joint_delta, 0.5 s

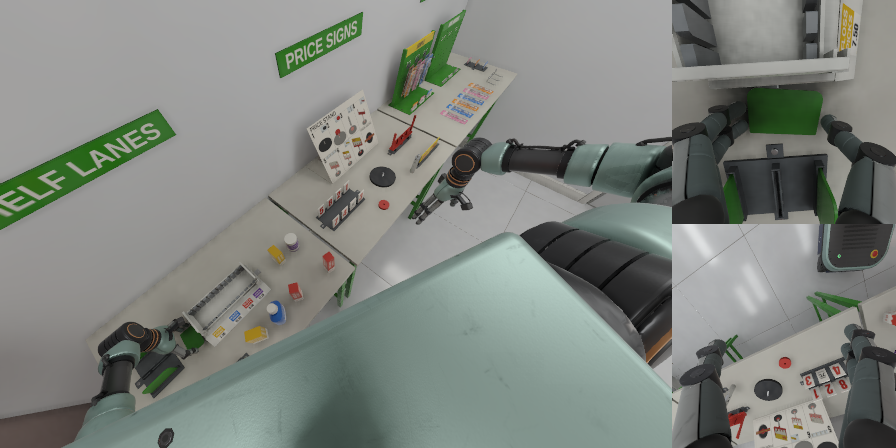R joints -31 87 105 79 -61 -73, 358 -508 291, 0 0 -100, 0 100 0, 126, tips 0 -75 146, 12 74 147, -12 74 147. L joints 3 25 56 37 -64 -1, 383 420 27, 3 -14 -99, -95 -32 2, 83, tips 0 51 145, 12 -49 147, -12 -49 147. Torso joints 945. Base. Camera 115 -29 911, 46 -21 -86, -42 -91 0

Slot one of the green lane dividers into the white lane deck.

R502497500498497499500 L510493474495514491491t500494500i500504500m500504500 B500500500
